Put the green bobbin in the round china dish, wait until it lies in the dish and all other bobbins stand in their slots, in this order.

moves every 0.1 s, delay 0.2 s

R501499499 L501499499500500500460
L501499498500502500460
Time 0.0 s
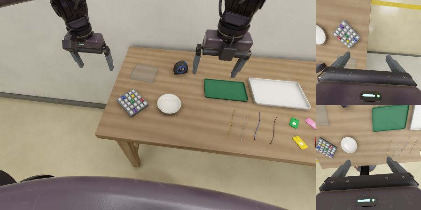C556 R546584339500600500599500487110e594508282 L442598362500600500401500513110e403520299

R501500498 L502500498500504500460
L504501498500506500500e506493501
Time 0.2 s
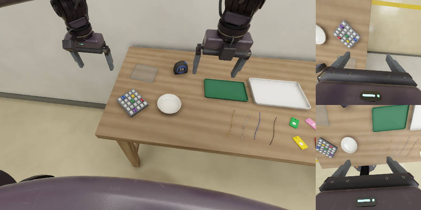C556 R546584339500600500599500487110e594508282 L442598362500600500401500514110e404520299

L505502497500509500460e509489501
L507502496500512500460e509489500
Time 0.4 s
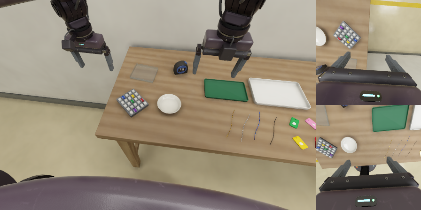C556 R546584339500600500599500487110e594508282 L443599361500600500402500518093e404519299

L508503496501514500460e508492501
L508503497501516500460
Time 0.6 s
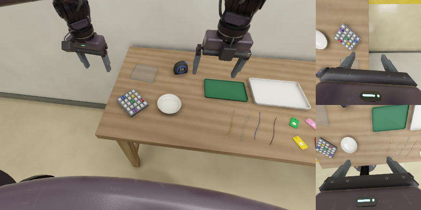C556 R546584339500600500599500487110e594508282 L444599361500600499404500527064e406516299

L508504496500517500464
L508504496500517500500
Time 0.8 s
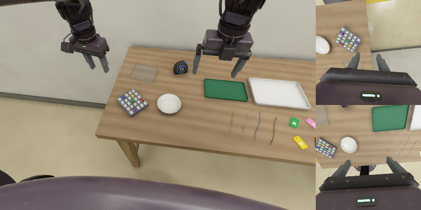C556 R546584339500600500599500487110e594508282 L446600361500600500408500539035e406515299

L509504496500517500500
L509504496500517500500
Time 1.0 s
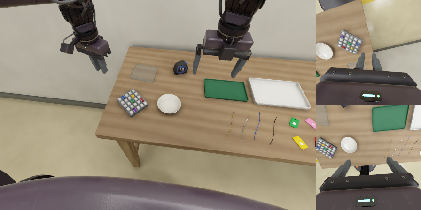C556 R546584339500600500599500487110e594508282 L448601360500600500414500551014e407515299

L509504496500518500500
L508504495500518500500
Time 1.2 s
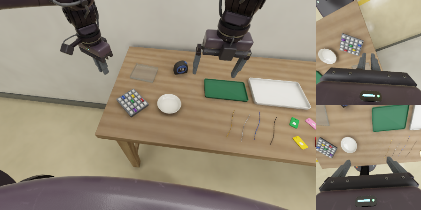C556 R546584339500600500599500487110e594508282 L450602359500600500421500562014e408515299

L508504495500517500500
L509504496500517500500
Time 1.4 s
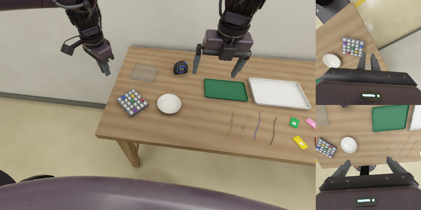C556 R546584339500600500599500487110e594508282 L451603359500600500431500572014e408515300

L509504497500518500500
L509504496501517500500
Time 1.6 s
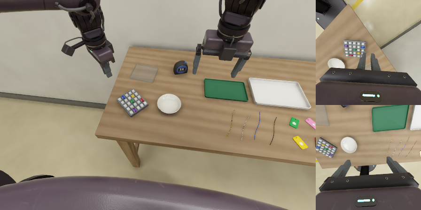C556 R546584339500600500599500487110e594508282 L453604358500600500441500581014e409515301

L509504496501517500500
L508504496500518500500
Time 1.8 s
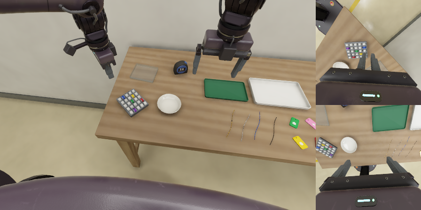C556 R546584339500600500599500487110e594508282 L455605357500600500452500588014e410515301

L508504496500517500500
L509504496500517500500
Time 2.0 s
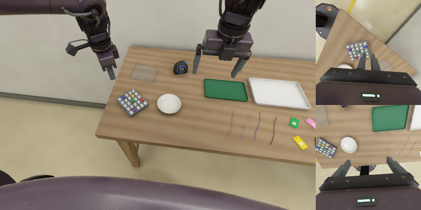C556 R546584339500600500599500487110e594508282 L457606357500600500465500594014e411515301

L509504496500517500500
L508504496500517500500
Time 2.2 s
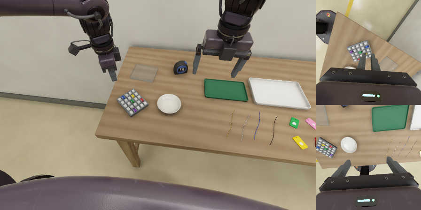C556 R546584339500600500599500487110e594508282 L459608356500600500477500597014e412514302

L508504496500518500500e505504505
L509504496500518500500e505506506
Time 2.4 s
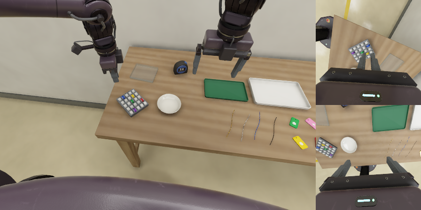C556 R546584339500600500599500487110e594508282 L460609356500600500490500600014e413514303

L509504496500517500500
L508504496500517500500
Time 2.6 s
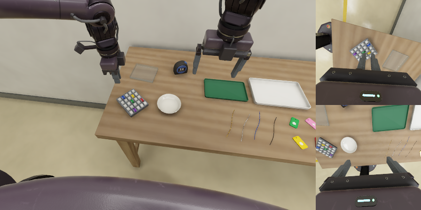C556 R546584339500600500599500487110e594508282 L462610355500600500504500600014e413515304

L508504496500517500500
L508504496501517500500
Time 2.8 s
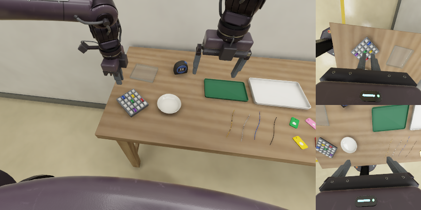C556 R546584339500600500599500487110e594508282 L464611355500600500517500598014e414515304

L508504496501518500500
L508504496500518500500
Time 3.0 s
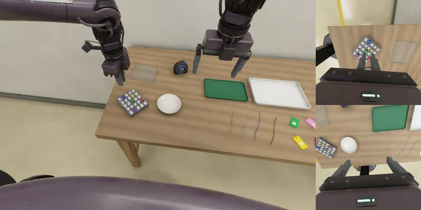C556 R546584339500600500599500487110e594508282 L466612354500600500530500595014e415515304

L509505496500517500500e506506506
L509505496500517500500e503510507
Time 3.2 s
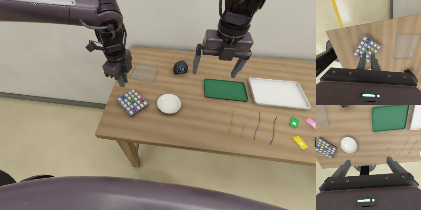C556 R546584339500600500599500487110e594508282 L468613353500600500543500590014e417515305

L508504496500517500500e504508506
L508504496500517500500
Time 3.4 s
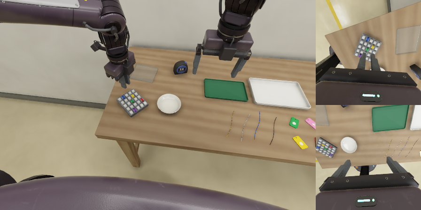C556 R546584339500600500599500487110e594508282 L469614353500600500555500584014e417517306

L508505496500516500500
L506507497500512500500
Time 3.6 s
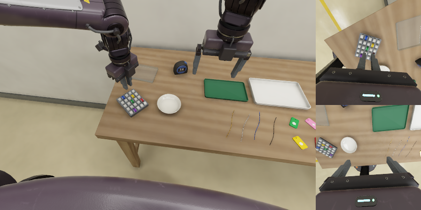C556 R546584339500600500599500487110e594508282 L471615352500600500565500576014e418518307

L504511497500508500500
L502513498500504500500e501512506
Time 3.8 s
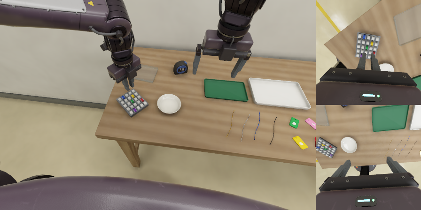C556 R546584339500600500599500487110e594508282 L473617352500600500573500569014e419518308

L500513499e499515506
L499509499e500511504
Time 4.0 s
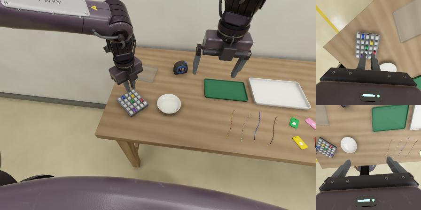C556 R546584339500600500599500487110e593508282 L473620352500600500575500566014e419520309

hold
hold
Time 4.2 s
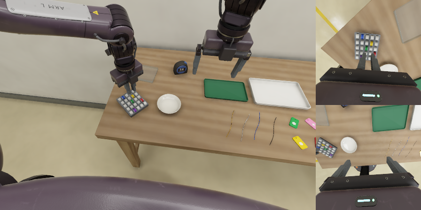C556 R546584339500600500599500487110e594508282 L473622351500600500575500566014e419523309

hold
hold
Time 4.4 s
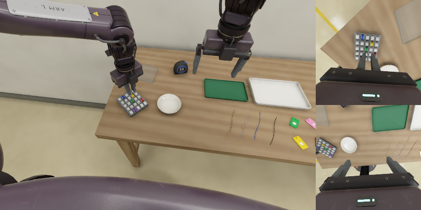C556 R546584339500600500599500487110e594508282 L473622351500600500575500566014e419523309

hold
hold
hold
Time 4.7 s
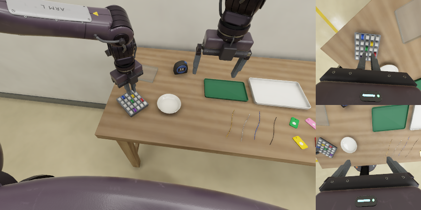C556 R546584339500600500599500487110e594508282 L473622352500600500575500566014e419523309

L500499498
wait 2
L500500499
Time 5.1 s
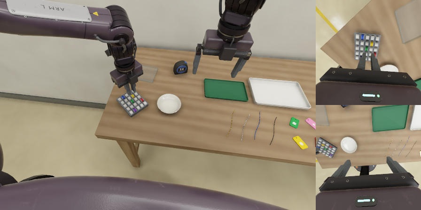C556 R546584339500600500599500487110e594508282 L473622351500600500575500566014e419523309

L500503499
L500508498
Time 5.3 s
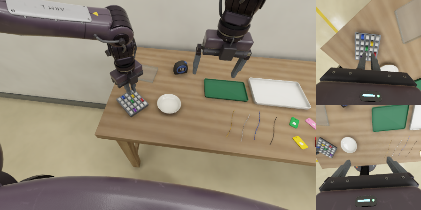C556 R546584339500600500599500487110e594508282 L473622351500600500575500566014e419523309

L499512497
L499515497
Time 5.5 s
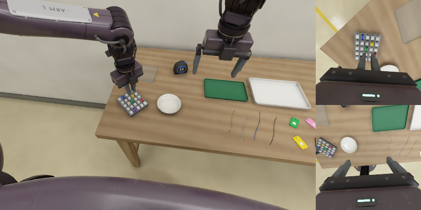C556 R546584339500600500599500487110e594508282 L473624351500600500575500566014e419524310

L499516497
L499515497501501499500
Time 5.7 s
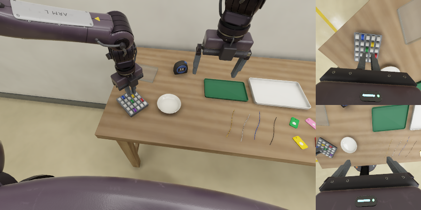C556 R546584339500600500599500487110e594508282 L473627351500600500575500566014e419525310

L498512497
L499509497500500500500
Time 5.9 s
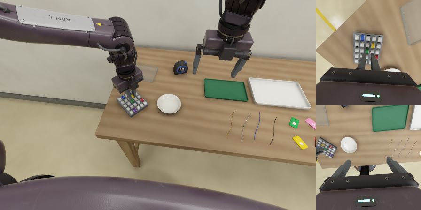C556 R546584339500600500599500487110e594508282 L472631350500600500575500566014e418527311

L500507498
L500504499
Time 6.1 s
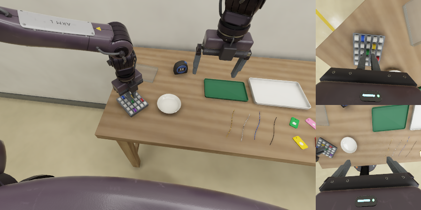C556 R546584339500600500599500487110e594508282 L472633350500600500575500566014e418528311

L500501499
hold
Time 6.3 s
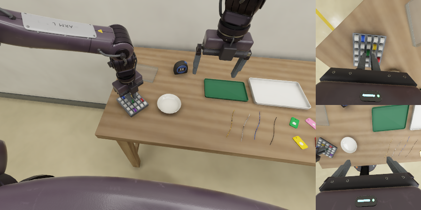C556 R546584339500600500599500487110e594508282 L472635350500600500575500566014e419529311

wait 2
L500500499
L499502498
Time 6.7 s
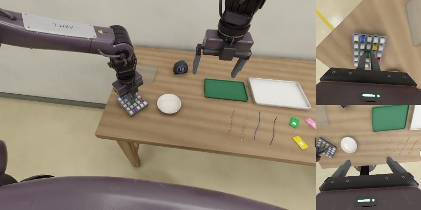C556 R546584339500600500599500487110e594508282 L472635350500600500575500566014e419529311

L499505498
L499506498
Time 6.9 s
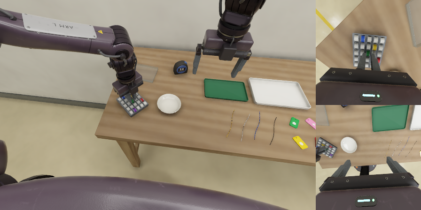C556 R546584339500600500599500487110e594508282 L472635350500600500575500566014e418529311

L500506499
L500508498
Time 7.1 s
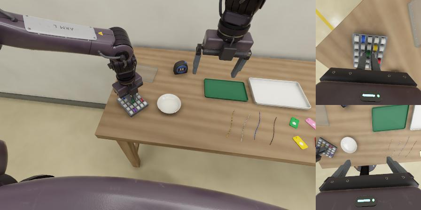C556 R546584339500600500599500487110e594508282 L472636350500600500575500566014e418530312

L500510498
L500511498
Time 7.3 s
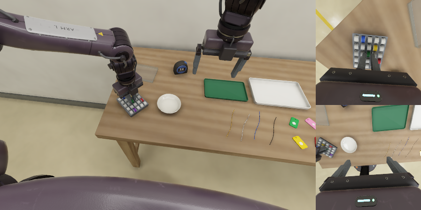C556 R546584339500600500599500487110e594508283 L472636351500600501575499566013e419530312

hold
L499512498
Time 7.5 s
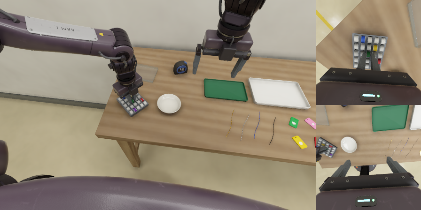C556 R546584339500600500599500487110e593508284 L472636351500600501575499566014e419531313

hold
hold
hold
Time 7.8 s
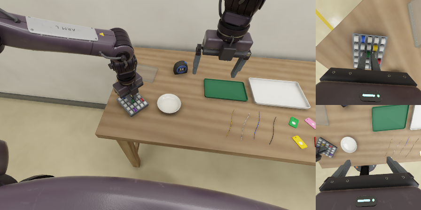C556 R546584339500600500599500487110e593509284 L472636351500600501575500566014e419531313

hold
hold
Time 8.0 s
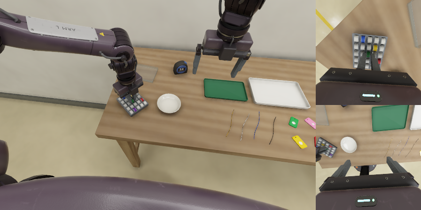C556 R546584339500600500599500487110e593509284 L472636351500600501575500566014e419531313

hold
L499512498500501500496
